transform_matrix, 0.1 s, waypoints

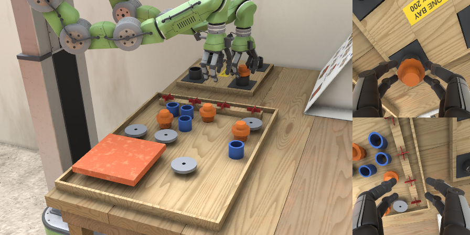R 566 31 954, 1 0 -100, 22 98 0, 61, tips 19 -38 147, 18 38 147, -18 38 147, -18 -38 147. L 590 265 878, 1 0 -100, 56 83 0, 57, tips 18 36 146, 18 -36 146, -18 -37 146, -18 36 147. Base. Camera 1041 -1303 1515, -39 80 -46, 91 41 -5
right matrix: -0.976 0.220 0.006 0.566 0.220 0.976 -0.003 0.031 -0.006 -0.002 -1.000 0.954; gripper: 0.061; thumb: 0.019 -0.038 0.147; index: 0.018 0.038 0.147; middle: -0.018 0.038 0.147; ring: -0.018 -0.038 0.147
left matrix: -0.825 0.565 0.005 0.590 0.565 0.825 0.002 0.265 -0.003 0.004 -1.000 0.878; gripper: 0.057; thumb: 0.018 0.036 0.146; index: 0.018 -0.036 0.146; middle: -0.018 -0.037 0.146; ring: -0.018 0.036 0.147
base: 0.000 0.000 0.000

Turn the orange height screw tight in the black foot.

right matrix: -0.976 0.217 0.002 0.565 0.217 0.976 -0.002 0.031 -0.002 -0.002 -1.000 0.954; index: 0.018 0.039 0.147
left matrix: -0.991 -0.136 0.005 0.590 -0.136 0.991 0.004 0.265 -0.005 0.003 -1.000 0.878; thumb: 0.018 0.037 0.146; index: 0.018 -0.037 0.146; ring: -0.018 0.037 0.146
